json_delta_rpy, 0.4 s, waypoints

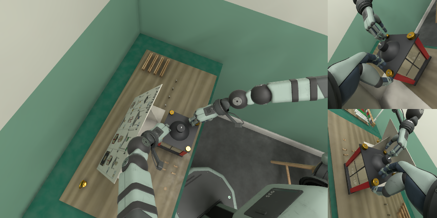R 467 -20 204, 3 7 -100, 34 94 7, 35, tips 12 15 104, 20 62 105, 5 63 105, -8 34 52. L 496 152 203, 2 -7 -100, -31 95 -8, 34, tips 12 -16 104, 20 -62 105, 5 -63 105, -8 -35 51. Base. Camera 388 274 880, 28 -27 -92, -53 -85 8

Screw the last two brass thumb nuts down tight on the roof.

{"right": {"position": {"x": 0.5, "y": 0.6, "z": -0.1}, "rotation": {"roll": -0.2, "pitch": 0.1, "yaw": 39.3}, "grip": 0.44, "thumb": {"thumb_x": 0.7, "thumb_y": 0.5, "thumb_z": 0.0}, "index": {"index_x": 0.0, "index_y": 0.8, "index_z": 0.0}, "middle": {"middle_x": 0.3, "middle_y": 0.4, "middle_z": 0.2}, "ring": {"ring_x": 0.0, "ring_y": 0.0, "ring_z": 3.0}}, "left": {"position": {"x": -0.7, "y": 0.6, "z": -0.3}, "rotation": {"roll": 0.3, "pitch": 0.2, "yaw": 37.9}, "grip": 0.44, "thumb": {"thumb_x": 0.4, "thumb_y": 0.3, "thumb_z": 0.0}, "index": {"index_x": 0.0, "index_y": -0.5, "index_z": 0.0}, "middle": {"middle_x": 0.0, "middle_y": -1.0, "middle_z": 0.0}, "ring": {"ring_x": 0.0, "ring_y": 1.4, "ring_z": 5.0}}, "base": {"forward": 0.0, "left": 0.1, "turn_left": 0.0}}
